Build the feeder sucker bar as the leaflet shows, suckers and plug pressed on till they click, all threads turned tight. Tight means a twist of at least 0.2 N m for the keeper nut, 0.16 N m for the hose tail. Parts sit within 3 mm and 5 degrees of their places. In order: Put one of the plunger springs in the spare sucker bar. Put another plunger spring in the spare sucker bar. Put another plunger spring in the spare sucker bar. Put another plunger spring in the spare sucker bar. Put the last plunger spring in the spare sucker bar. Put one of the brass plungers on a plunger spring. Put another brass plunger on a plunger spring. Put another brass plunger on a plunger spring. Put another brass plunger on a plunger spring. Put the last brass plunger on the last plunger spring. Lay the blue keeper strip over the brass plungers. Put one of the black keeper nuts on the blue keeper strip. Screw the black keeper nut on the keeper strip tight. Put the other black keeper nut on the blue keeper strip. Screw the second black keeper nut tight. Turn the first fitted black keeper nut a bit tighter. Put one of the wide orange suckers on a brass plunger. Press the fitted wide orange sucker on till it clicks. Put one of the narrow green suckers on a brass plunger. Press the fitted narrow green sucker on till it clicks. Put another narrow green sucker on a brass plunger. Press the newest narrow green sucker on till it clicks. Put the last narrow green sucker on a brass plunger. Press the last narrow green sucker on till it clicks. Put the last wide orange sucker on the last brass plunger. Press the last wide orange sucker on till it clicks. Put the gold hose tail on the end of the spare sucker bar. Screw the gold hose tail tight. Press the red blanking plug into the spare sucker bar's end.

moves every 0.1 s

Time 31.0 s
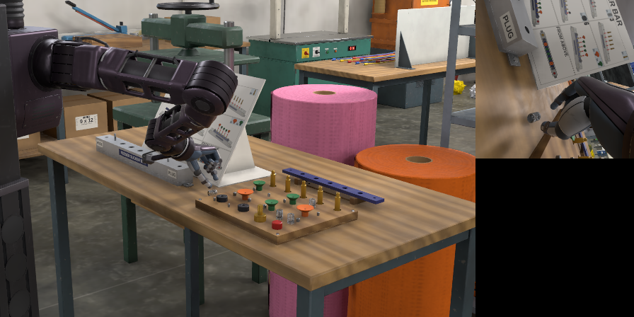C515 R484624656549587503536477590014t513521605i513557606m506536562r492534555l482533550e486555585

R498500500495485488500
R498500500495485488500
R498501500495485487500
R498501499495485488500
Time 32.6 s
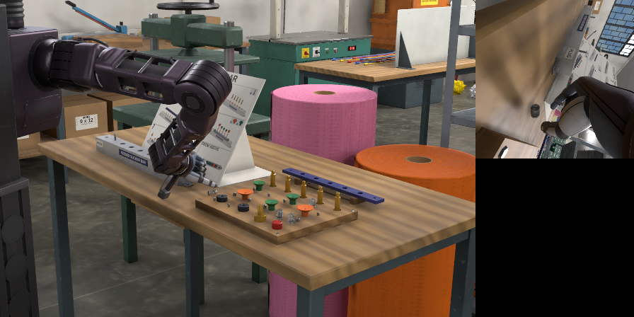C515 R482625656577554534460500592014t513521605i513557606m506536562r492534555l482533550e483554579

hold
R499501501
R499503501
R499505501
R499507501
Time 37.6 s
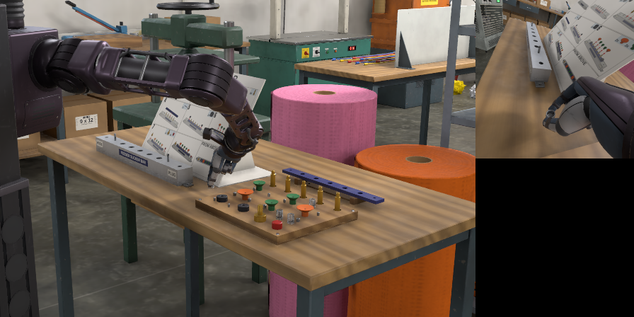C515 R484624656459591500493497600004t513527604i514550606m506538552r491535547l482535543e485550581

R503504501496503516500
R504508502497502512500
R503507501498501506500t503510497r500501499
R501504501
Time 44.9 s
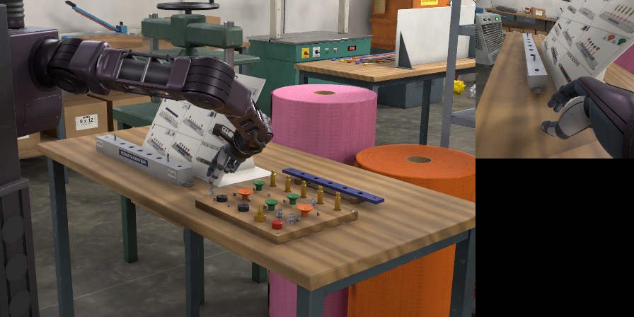C515 R485622657449586502496496600023t513522605i520557605m505557605r492534555l482533550e485552582

R497496500500500489500
R497497499500499485500
R497498500499499483500
R497499500499499482500
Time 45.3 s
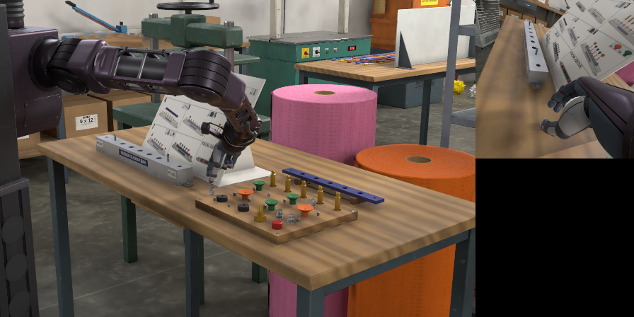C515 R484621656468595501494497600023t513522605i520557605m505557605r492534555l482533550e484548579

R497499501500499482500
R497499500500498482500
R496500500500498483500e498490499
R496502501500499485500
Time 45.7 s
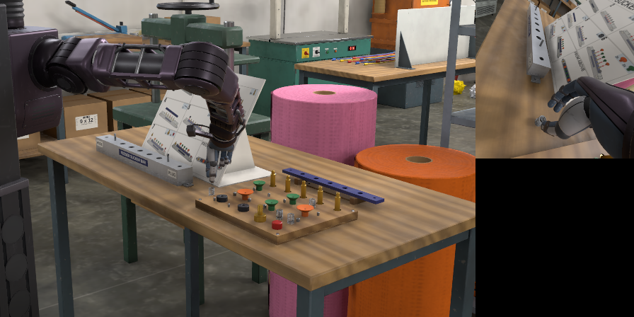C515 R484621656492600500492499600023t513522605i520557605m505557605r492534555l482533550e483544577

R496503501500499489500
R498501501500500493500
hold
hold
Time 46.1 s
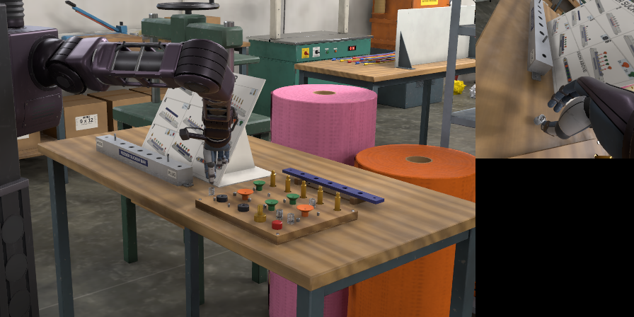C515 R484622656500600500491500600023t513522605i520557605m505557605r492534555l482533550e483543577

hold
R500505501
R500511502
R500515502
R499515502
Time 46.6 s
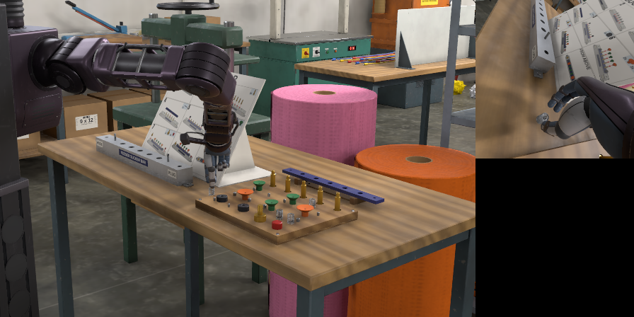C515 R484625657500600500491500600023t513522605i520557605m505557605r492534555l482533550e483545578

R499512501
R499509500
R499505500
hold
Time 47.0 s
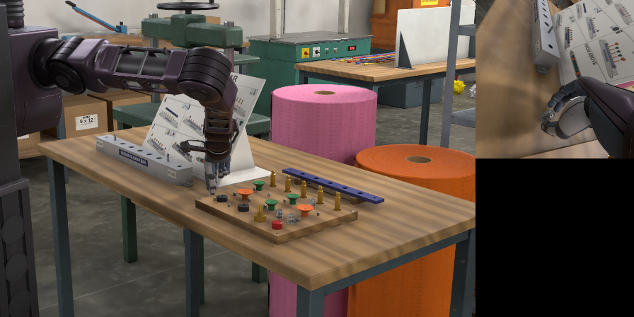C515 R484629657500600500491500600023t513522605i520557605m505557605r492534555l482533550e484547580

hold
Rt500506500i500496501m500496501
Ri500496501
Rt500506500i500495500m500495500
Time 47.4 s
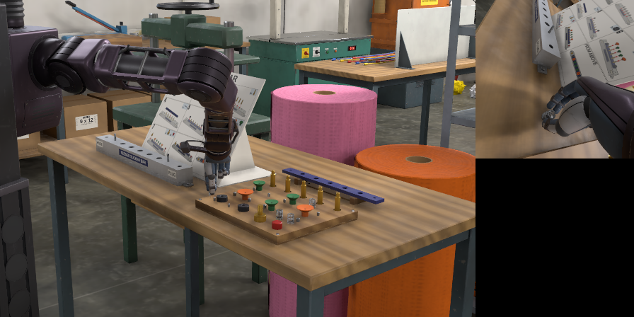C515 R484629657500600500491500600015t513526605i520553606m505554606r492534555l482533550e484547580

Rt500505500i500493500m500494500
Rt500505500i500493500m500494500
Rt500502500i500497500m500495500
Rt500504499i500496499m500499499
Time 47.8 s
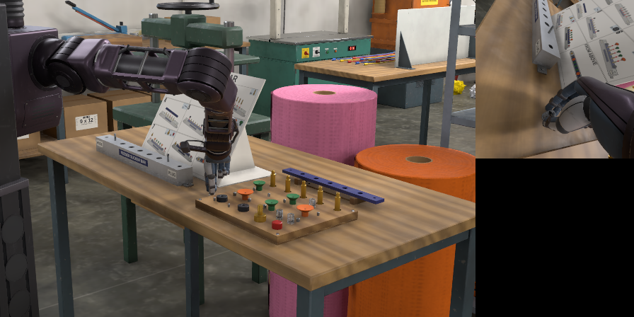C515 R484629657500600500491500600009t513527605i520549607m506549606r492534555l482533550e484547580

Rt501510497i499495498m500498498r500500498l500500498
Rt501511496i499495498
Rt501511497i499494498m499495498r500500497l501500498
Rl501500498
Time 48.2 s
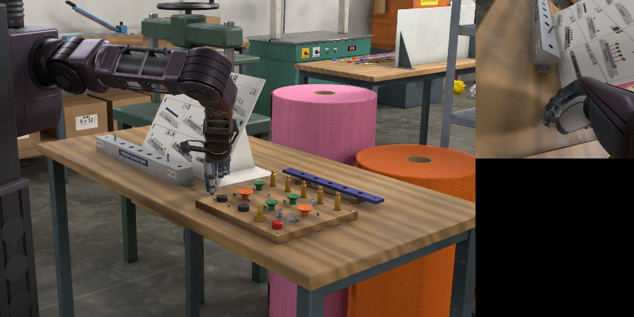C515 R484629657500600500491500600008t512529605i520549606m505550605r492534553l482533548e484547580

Ri499493498r500500498
hold
Rr500500498l500500498
R499494501
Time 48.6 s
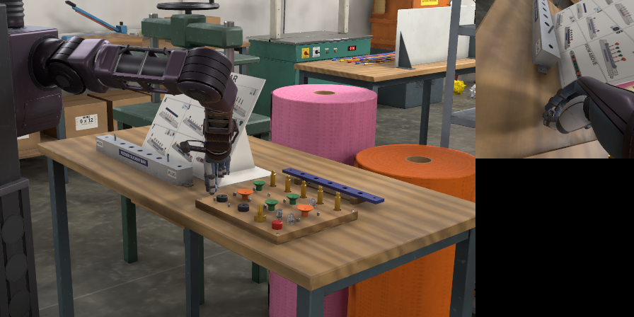C515 R484629657500600500491500600007t512529605i521549606m505549605r492534551l483533546e484547580

R498483501
R495471506499501500500t502509497r500501498l500501499
R488461514498504501500
R480461526496507501500
